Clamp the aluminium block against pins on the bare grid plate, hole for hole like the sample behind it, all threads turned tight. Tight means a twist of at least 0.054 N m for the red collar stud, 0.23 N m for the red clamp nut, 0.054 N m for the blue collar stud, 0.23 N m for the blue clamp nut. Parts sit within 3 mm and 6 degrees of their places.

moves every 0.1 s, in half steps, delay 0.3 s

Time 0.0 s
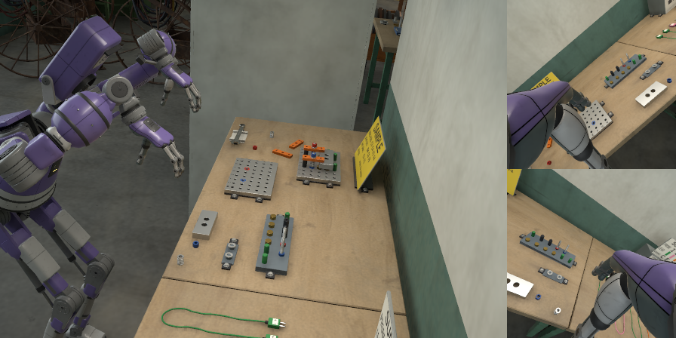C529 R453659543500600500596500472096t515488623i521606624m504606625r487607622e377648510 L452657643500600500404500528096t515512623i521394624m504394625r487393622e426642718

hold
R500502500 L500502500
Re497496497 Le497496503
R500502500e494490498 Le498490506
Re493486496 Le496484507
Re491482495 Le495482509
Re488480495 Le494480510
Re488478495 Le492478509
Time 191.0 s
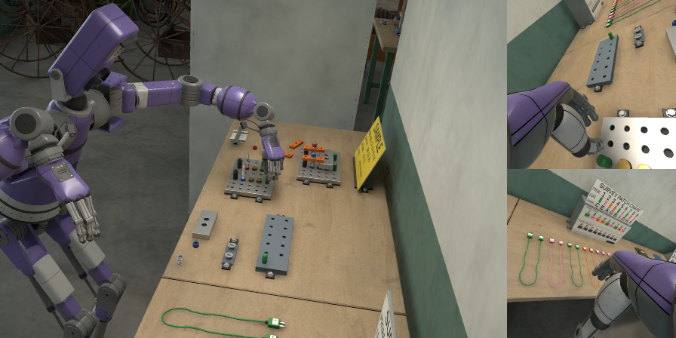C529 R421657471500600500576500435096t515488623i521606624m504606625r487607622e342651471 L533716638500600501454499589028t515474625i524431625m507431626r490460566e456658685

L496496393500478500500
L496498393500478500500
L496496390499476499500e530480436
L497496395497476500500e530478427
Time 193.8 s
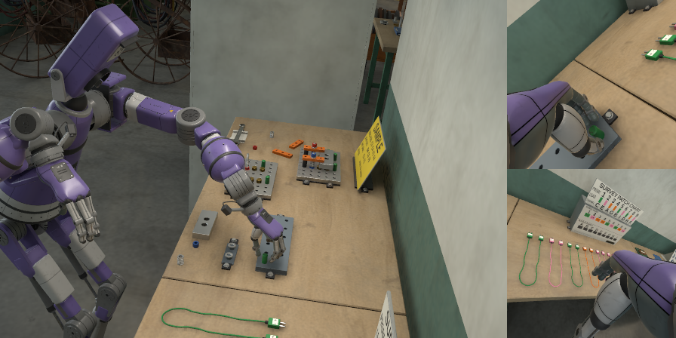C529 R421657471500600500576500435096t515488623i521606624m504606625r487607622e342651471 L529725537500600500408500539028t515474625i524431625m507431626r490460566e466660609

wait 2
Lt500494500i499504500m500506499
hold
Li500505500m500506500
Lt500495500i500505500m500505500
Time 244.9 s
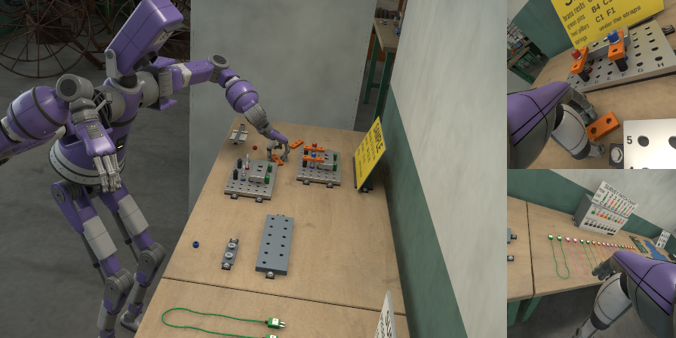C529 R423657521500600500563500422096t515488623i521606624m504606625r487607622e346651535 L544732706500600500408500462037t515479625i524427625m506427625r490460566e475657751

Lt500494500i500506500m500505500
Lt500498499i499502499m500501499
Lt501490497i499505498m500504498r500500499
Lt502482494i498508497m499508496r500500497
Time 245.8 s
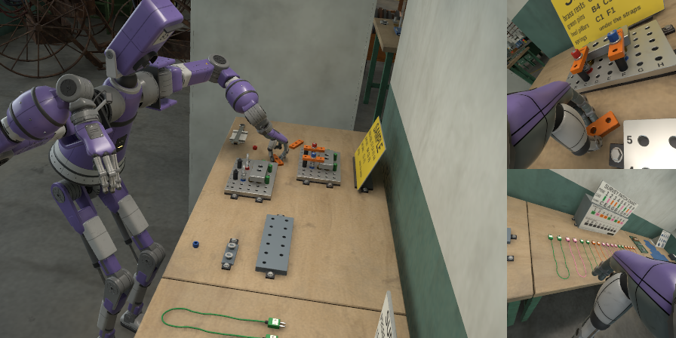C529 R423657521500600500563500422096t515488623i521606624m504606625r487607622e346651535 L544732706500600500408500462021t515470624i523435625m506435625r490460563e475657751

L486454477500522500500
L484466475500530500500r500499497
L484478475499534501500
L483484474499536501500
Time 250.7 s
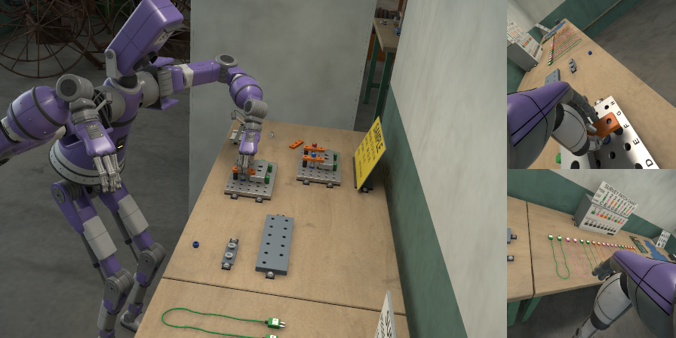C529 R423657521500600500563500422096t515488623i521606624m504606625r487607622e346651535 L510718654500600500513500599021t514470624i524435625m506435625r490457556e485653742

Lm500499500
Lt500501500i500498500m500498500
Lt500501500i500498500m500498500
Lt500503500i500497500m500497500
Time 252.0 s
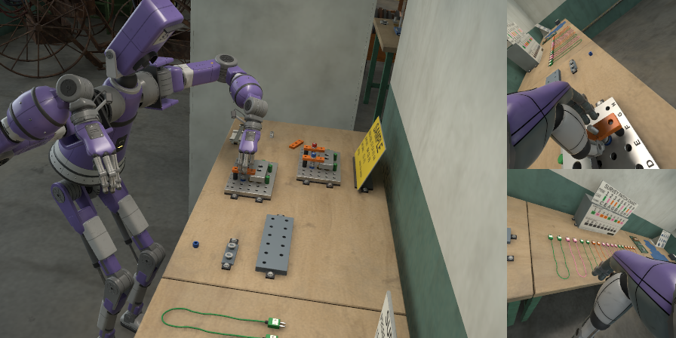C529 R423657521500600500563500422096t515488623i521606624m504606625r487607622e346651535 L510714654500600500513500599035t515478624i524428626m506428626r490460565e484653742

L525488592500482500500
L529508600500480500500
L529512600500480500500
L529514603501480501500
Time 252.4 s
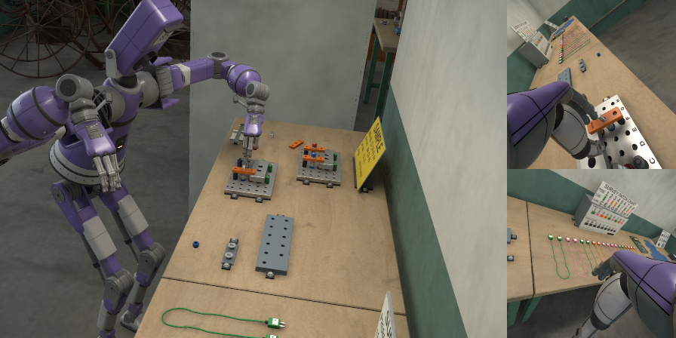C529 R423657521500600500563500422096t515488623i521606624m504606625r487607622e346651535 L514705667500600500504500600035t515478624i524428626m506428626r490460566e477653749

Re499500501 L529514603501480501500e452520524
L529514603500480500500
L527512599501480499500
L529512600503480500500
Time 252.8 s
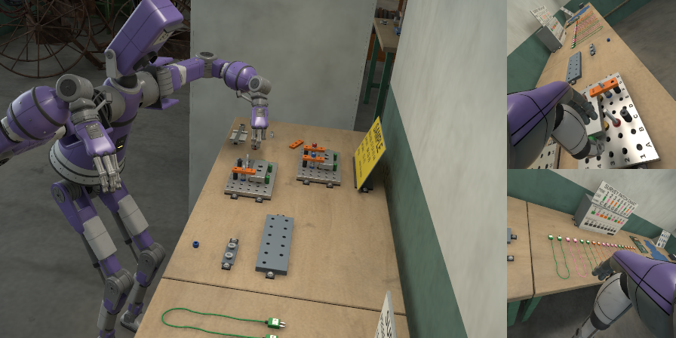C529 R423657520500600500563500422096t515488623i521606624m504606625r487607622e346651535 L520708689499600500489500599035t515478624i524428626m506428626r490460566e464656758

L529512600501480501500
L530514602500478500500
L529514603501478499500e490512502
L529514603503480500500
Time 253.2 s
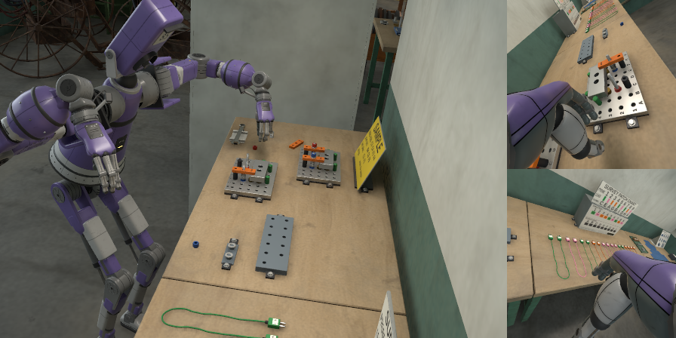C529 R423657521500600500563500422096t515488623i521606624m504606625r487607622e346651535 L527711715499600499472500596035t515478624i524428626m506428626r490460566e455659762

L527512599503480500500
L527514602501480499500
L529512600500480500500
L530514602501480501500
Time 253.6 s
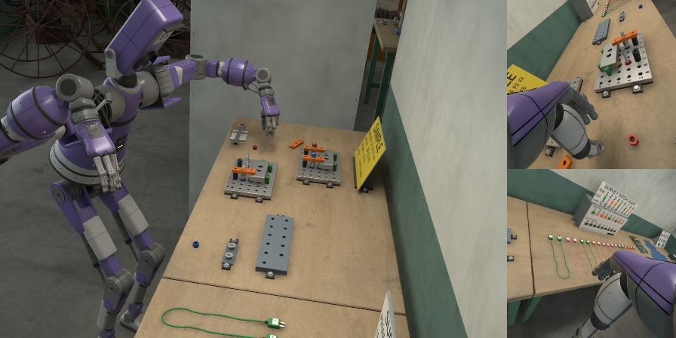C529 R423657521500600500563500422096t515488623i521606624m504606625r487607622e345651535 L534714737500600500457500590035t515478624i524428626m506428626r490460566e454660762

L530514602503480500500
L525522581501484499500
L516534551501488499500
L507530525
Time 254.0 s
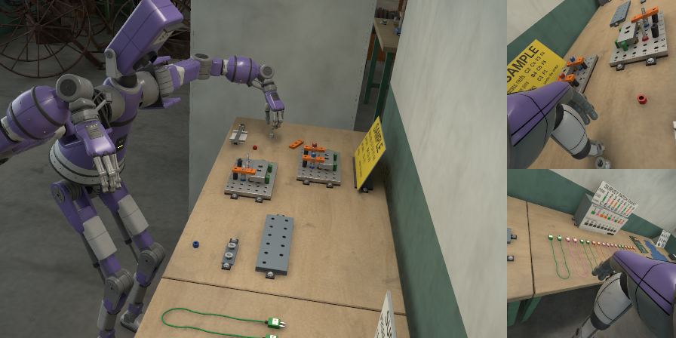C529 R423657521500600500563500422096t515488623i521606624m504606625r487607622e345651535 L539716757499600499445500584035t515478624i524428626m506428626r490460566e458659761

L503514508
hold
hold
L499502499t500499500i500501500m500501500
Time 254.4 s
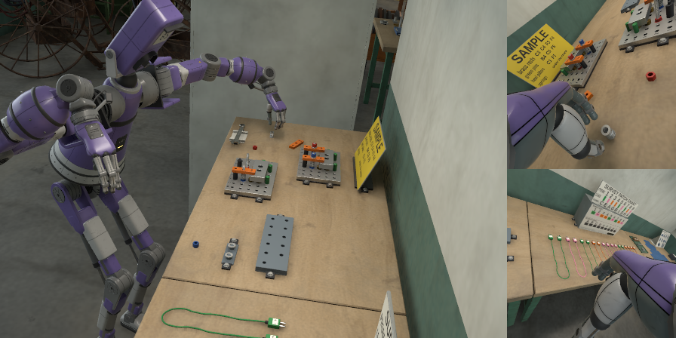C529 R423657521500600500563500422096t515488623i521606624m504606625r487607622e345651535 L542722767500600500439500580035t515478624i524428626m506428626r490460566e466657757

L494510492t500497499i500502499m500502499
L492520485t501490498i499505499m500505498r500500499
L494528486t500497500i500501500m500502500r500500501
L494530492t500492498i500504499m500504499r500500499
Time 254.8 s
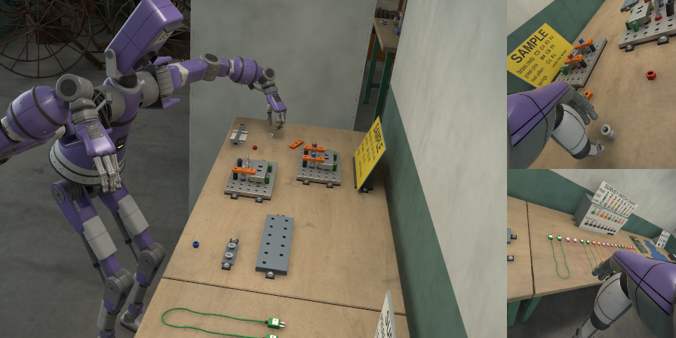C529 R423657521500600500563500422096t515488623i521606624m504606625r487607622e345651535 L542722766500600500439500580034t515478624i524429626m506428626r490460566e467657756

L497524497500498500500t499504501i500498501m500499501r500500501
L499518499i500499501
L500510500
hold
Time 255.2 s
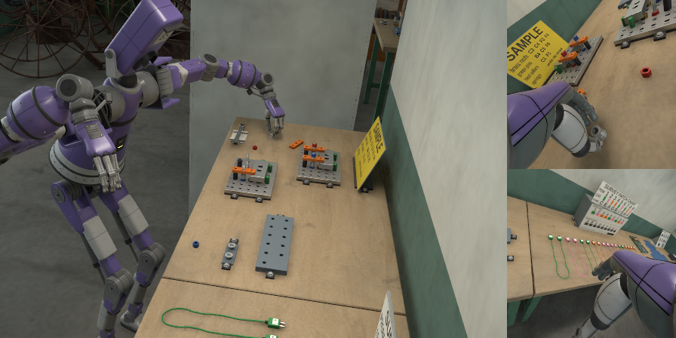C529 R423657521500600500563500422096t515488623i521606624m504606625r487607622e345651535 L540728764500600500439500579022t515470623i524433625m506432624r490460565e465658758

L500500500
hold
Lt500497500i500504500m500503500
Lt500495500i500506500m500505500
Li500507500m500505500
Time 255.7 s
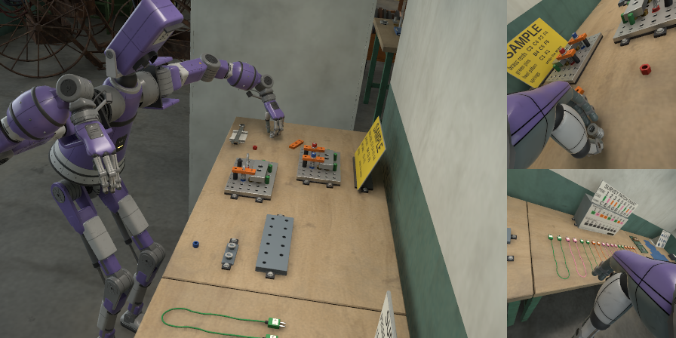C529 R423657521500600500563500422096t515488623i521606624m504606625r487607622e345651535 L540730764500600500439500579030t515475624i523431626m506431625r490460566e465658757

Lt500496500i500507500m500505500
Lt500496500i500507500m500505500
Lt500496500i500507499m500505500
Lt500501500i500502499m500505500
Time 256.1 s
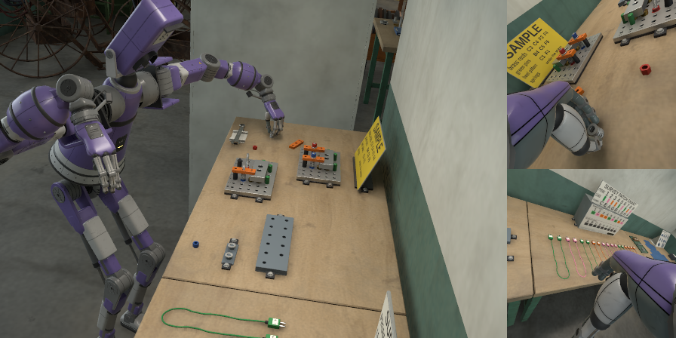C529 R423657521500600500563500422096t515488623i521606624m504606625r487607622e345651535 L540730764500600500439500579019t515471624i524438626m506435625r490460566e465658757

Lm500503500
Lt501493498i499504499m500502499r500500499
Lt501486497i499507499m500503498r500500497
L500498497t501487497
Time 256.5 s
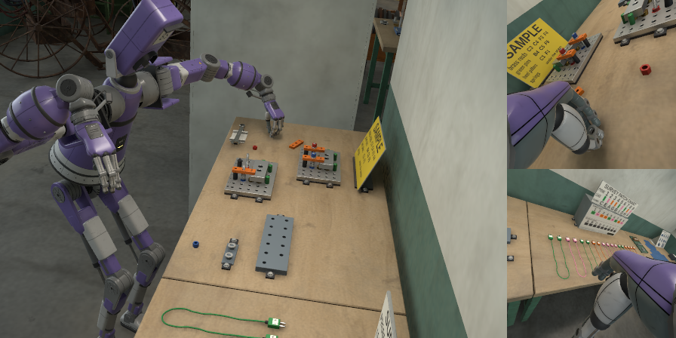C529 R423657521500600500563500422096t515488623i521606624m504606625r487607622e345651535 L540730764500600500439500579014t515471625i524442625m506441626r490460566e465658757

L498480490500502500500i499506498m500504498r500500497
L495464479500506500500i498507497r500500497
L484462451500514500500e460510518
L477468423500520500500m500505498r500500497e459510519
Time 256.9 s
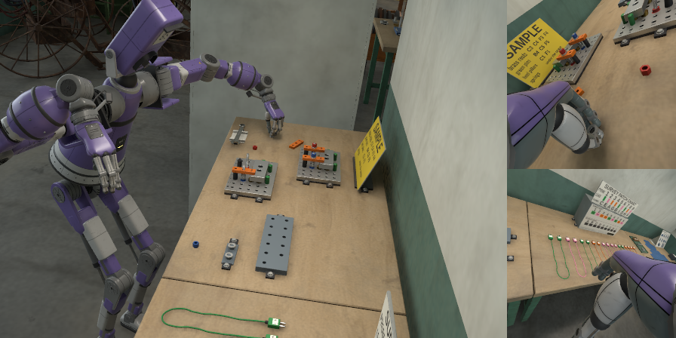C529 R423657521500600500563500422096t515488623i521606624m504606625r487607622e345651535 L540729763500600500439500579011t515468624i524443626m506440626r490460563e465658757

L473472409500524500500e461508514
L469476405499524501500t502488497r500499497
L472474403499524501500t502487496i499507498m499506497r500499497
L470476407499524501500t502485495i499508497m499507497
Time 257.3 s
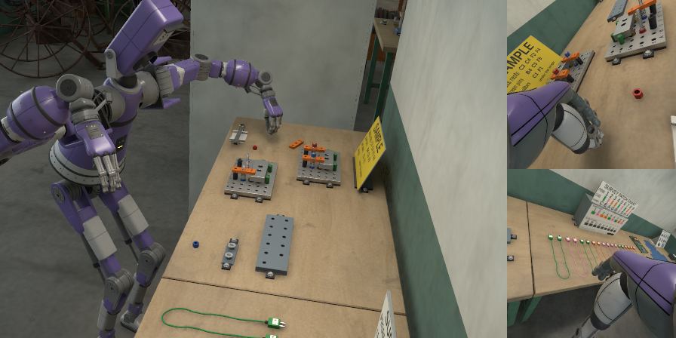C529 R423657521500600500563500422096t515488623i521606624m504606625r487607622e346651535 L535721749500600501451499587011t514468624i524443626m506441625r490460559e455660762

L470476407499524501500r500499498
L470476404499526501500t501488496i498507497m500506497
L472476405497526500500t501490497i498506498m500505498r500498499
L473476407497524500500e517500493
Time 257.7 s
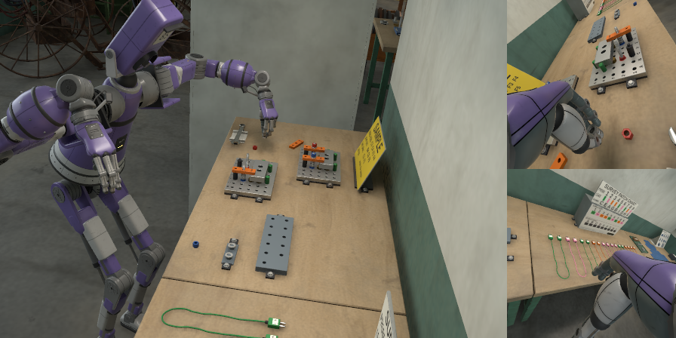C529 R423657521500600500563500422096t515488623i521606624m504606625r487607622e345651535 L530716730500600501465499594010t515467624i525443626m506441625r490458557e453660763

L473476404500524500500e524500492
L472476408500524500500
L470474404499524501500
L472476405499524501500
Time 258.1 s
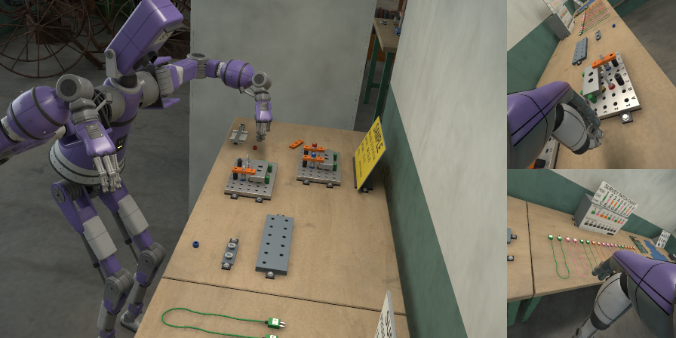C529 R423657521500600500563500422096t515488623i521606624m504606625r487607622e345651535 L524711709500600500483500599011t515468624i524443626m506441625r490456555e455659762

L472478408499524501500
L472480411499524501500
L481500435497516500500
L489520464499508499500
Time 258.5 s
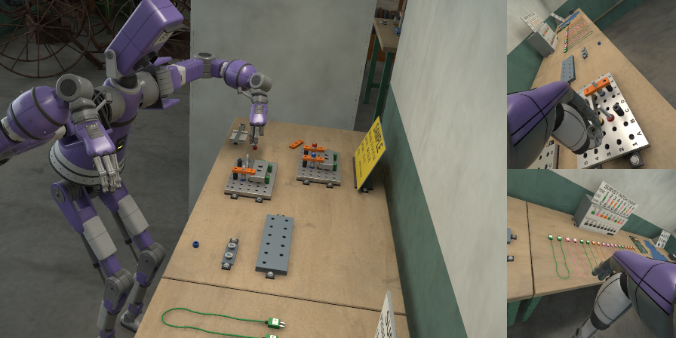C529 R423657521500600500563500422096t515488623i521606624m504606625r487607622e346651535 L516705686500600501504499600011t515468624i524443626m506441625r490456555e465656757

L495518488500504500500
hold
hold
L500508497
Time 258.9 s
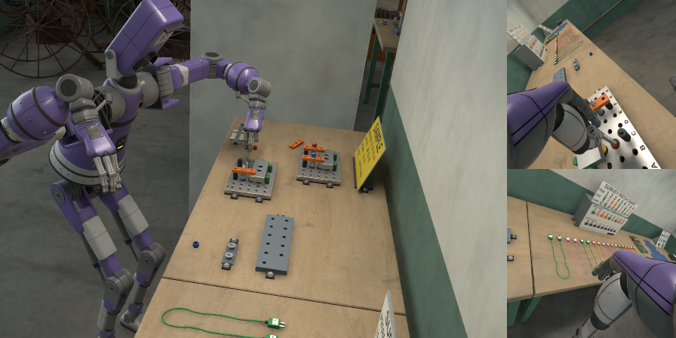C529 R423657521500600500563500422096t515488623i521606624m504606625r487607622e346651535 L513706676500600501513499599011t515468624i524444625m506440625r490456555e471655754

L500516497499500499500
L499518499
L499520501
L500532500
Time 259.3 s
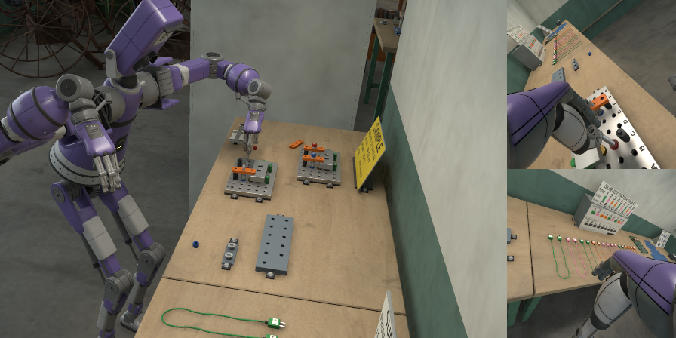C529 R423657521500600500563500422096t515488623i521606624m504606625r487607622e346651535 L513708676500600500513500599011t515468624i524444625m506440625r490456555e471655754

L500544500
L500548500
L500544500
L500532500
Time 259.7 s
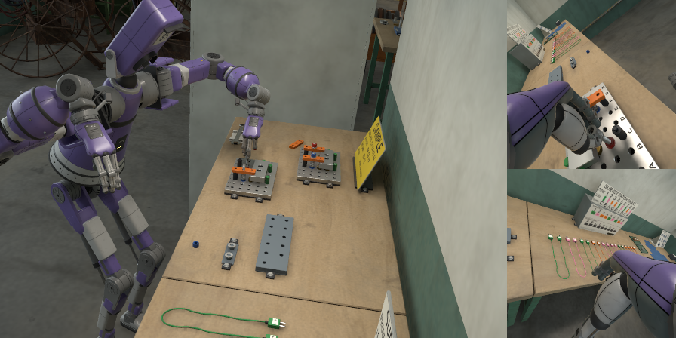C529 R423657521500600500563500422096t515488623i521606624m504606625r487607622e346651535 L513714676500600500513500599011t515468624i524444625m506440625r490456555e471655754

L501520499
L501510499
hold
Lt500488497
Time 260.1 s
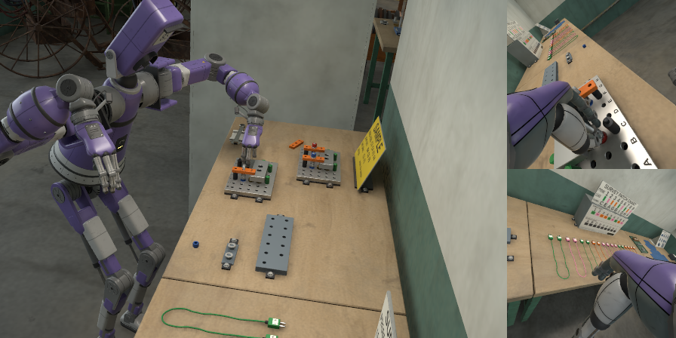C529 R423657521500600500563500422096t515488623i521606624m504606625r487607622e346651535 L513722676500600500513500599011t515468624i524444625m506440625r490456555e472656753

Lt500487496m500506497
Lt500489497i499504499m500505498
Lt500496499i500501499m500502499
Lt500501500i500499500m500499500
Lt500501500i500498500m500498500
Lt500502500i500498500m500498500
Lt500502500i500498500m500497500
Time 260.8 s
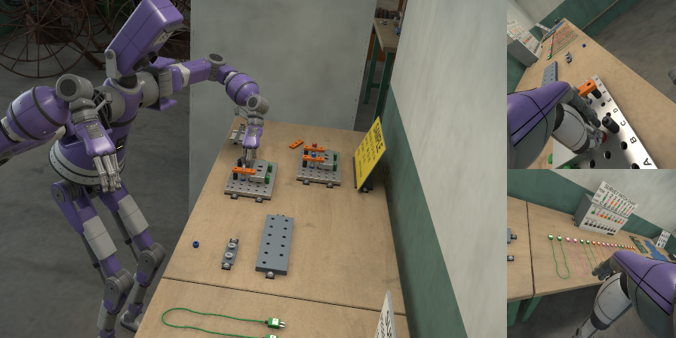C529 R423657521500600500563500422096t515488623i521606624m504606625r487607622e346651535 L513723676500600500513500599011t515469624i524444625m506441625r490456555e473656753

Lt500505500i500493500m500494500r500501502
Lt500510500i500486500m500489500r500502505
Lt500508500i500487500r500503506
Lt500504500r500502507
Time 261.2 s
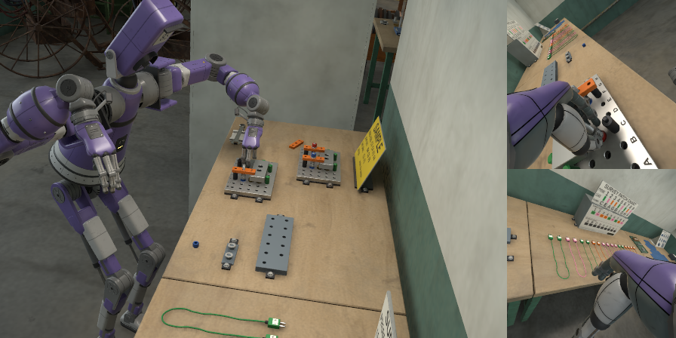C529 R423657521500600500563500422096t515488623i521606624m504606625r487607622e346651535 L513723676500600500513500599016t515471624i524442625m506438625r490456555e473656753

Lr500501505
Lm501499500r500500504
hold
hold
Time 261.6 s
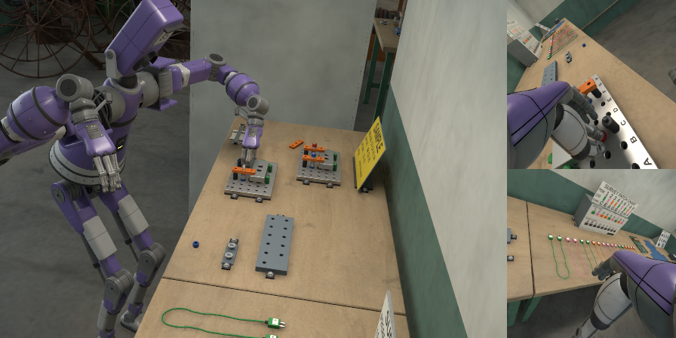C529 R423657521500600500563500422096t515488623i521606624m504606625r487607622e346651535 L513723676500600500513500599037t515480624i524428625m506428625r490460562e473656753

L500496500
L500474500
L500450503
L505428510
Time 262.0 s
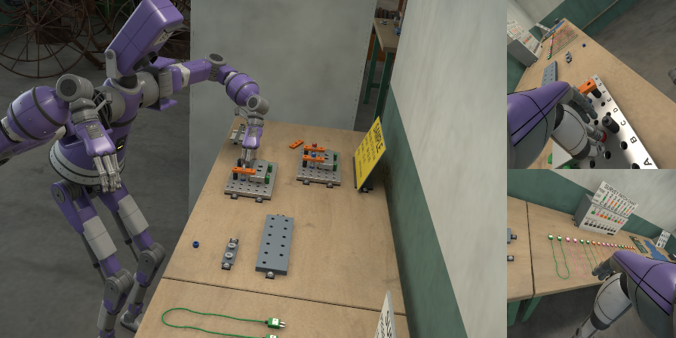C529 R423657521500600500563500422096t515488623i521606624m504606625r487607622e346651535 L513723676500600500513500599038t515480624i524427625m507427625r490460566e473656753

L515420519500496500500
L529450539499482501500
L545484561500470503500
L555506576501466501500
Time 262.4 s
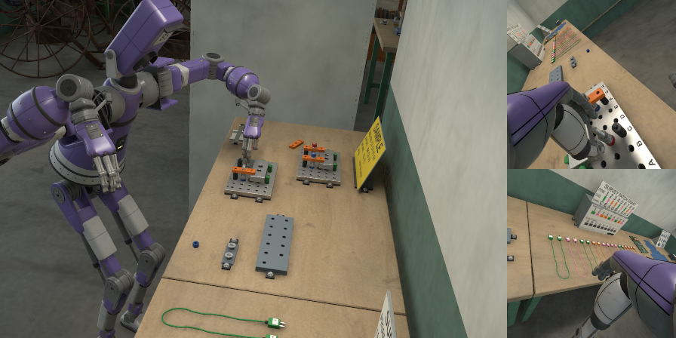C529 R423657521500600500563500422096t515488623i521606624m504606625r487607622e346651535 L514710677501600500513500599038t515480624i524427625m507427625r490460566e471655754

Re500498500 L560516580500466500500e478510513
L558518579501466499500
L561518581501464499500
L560520583500464500500
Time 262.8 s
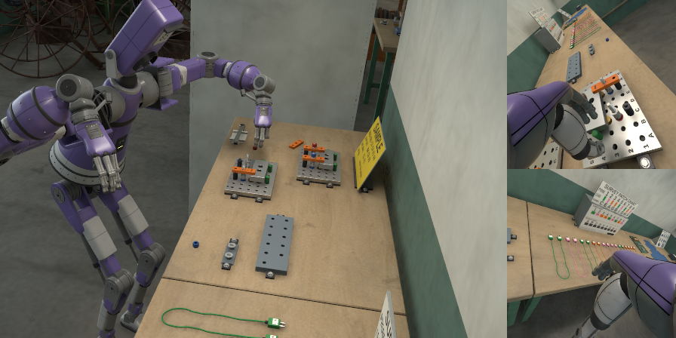C529 R423657521500600500563500422096t515488623i521606624m504606625r487607622e346651535 L524707691499600500491500600038t515480624i524427625m507427625r490460566e466655757

L559518582500466500500
L560518583501466499500
L558518579501466499500
L560518580501466499500
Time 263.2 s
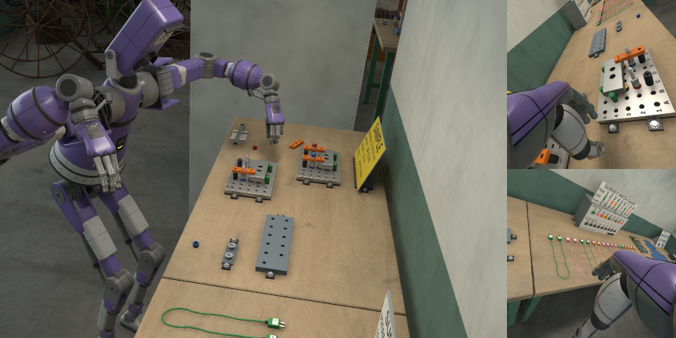C529 R423657521500600500563500422096t515488623i521606624m504606625r487607622e345651535 L539712711499600499461501592038t515480624i524427625m507427625r490460566e464656758

L561518581503464500500
L561518579503466500500
L560518580500466500500
L561518581501464499500
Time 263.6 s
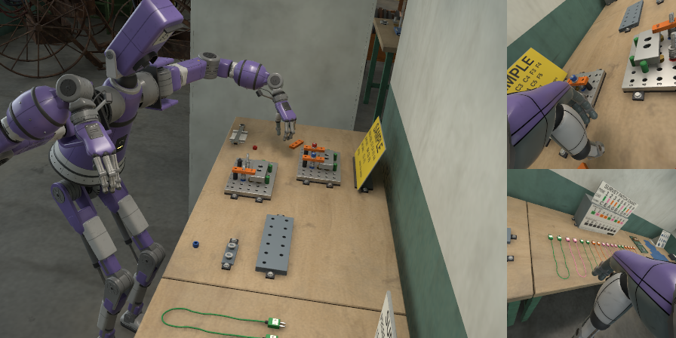C529 R423657521500600500563500422096t515488623i521606624m504606625r487607622e345651535 L552716729500600499439500579038t515480624i524427625m507427625r490460566e468656756

L558520576501466499500e556500458
L538530550501478499500
L521534524501490499500
L506528508
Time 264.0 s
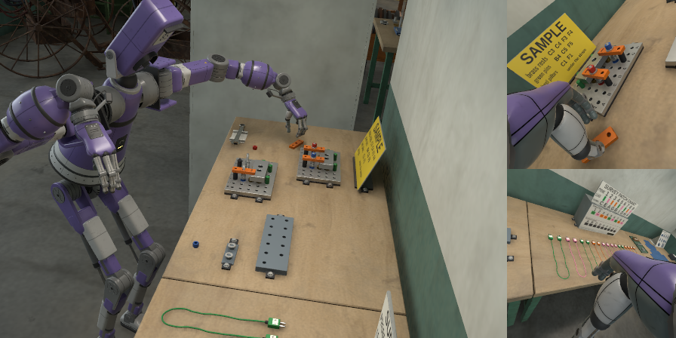C529 R423657521500600500563500422096t515488623i521606624m504606625r487607622e345651535 L565720747499600499420500560038t515480624i524427625m507427625r490460566e479656748

hold
L500500500501500499500
hold
hold
